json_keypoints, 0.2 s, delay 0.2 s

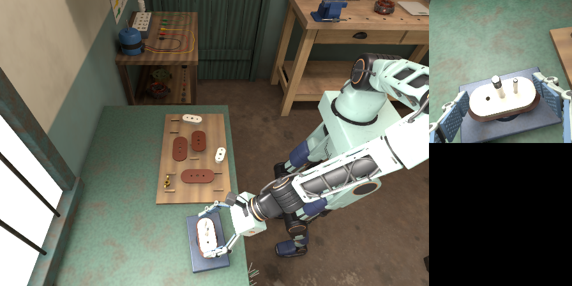R 524 352 69, 69 6 -72, 14 -99 6, 102. Base. Camera 533 640 814, -4 -65 -76, -100 2 3
{"arm": {"points": [441.2, 345.5, 155.2, 515.4, 412.8, 65.1, 533.1, 291.9, 72.6]}, "base": [0.0, 0.0, 0.000]}

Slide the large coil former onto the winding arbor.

{"arm": {"points": [441.1, 346.2, 154.2, 514.7, 421.8, 63.6, 533.8, 282.9, 72.2]}, "base": [-0.1, 0.0, 0.000]}
